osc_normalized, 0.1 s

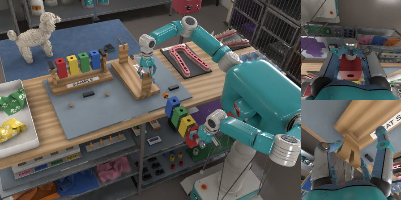R 461 -464 158, 0 10 -100, -100 -7 0, 56, tips 0 -35 124, 75 0 122, 0 34 124, -79 0 121. L 424 52 131, 3 -27 -96, 65 73 -19, 36, tips 0 9 121, 10 0 123, 0 -40 123, -40 0 122. Base. Camera 1096 744 1256, -35 -64 -69, -90 44 6

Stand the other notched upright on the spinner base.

[0.000, 0.000, 0.000, 0.000, 0.000, 0.000, -0.83, 0.000, -0.081, -0.019, 0.000, 0.000, 0.000, 0.000, 0.065, -0.013, -0.007, 0.000, -0.003, 0.000, 0.000, 0.000, 0.000, 0.000, 0.000, 0.66, 0.000, 0.000, 0.000, 0.000, 0.000, 0.000, 0.000, 0.000, 0.000, 0.000, 0.000, 0.000, 0.000, 0.000, 0.000]
